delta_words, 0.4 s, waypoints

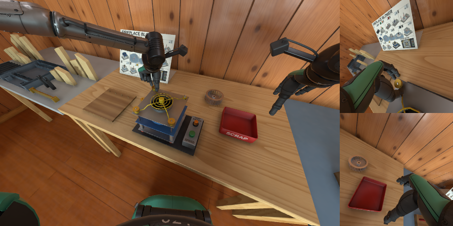R 348 260 275, 0 100 0, 63 0 78, 96, tips 15 -12 123, 21 106 124, 4 106 125, -13 107 122, -28 104 102. L -73 313 440, 0 100 1, 42 1 -91, 33, tips 15 -23 124, 24 -71 125, 7 -71 125, -10 -41 64, -21 -39 59. Base. Head 4 41. Camera 480, -1 75 66, 100 1 0

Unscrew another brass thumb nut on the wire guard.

R right 0 tipaway 0 L left 1 down 1 cw 47 open 1t499500500i500500500m500499500r500501501l500500500 B500500500
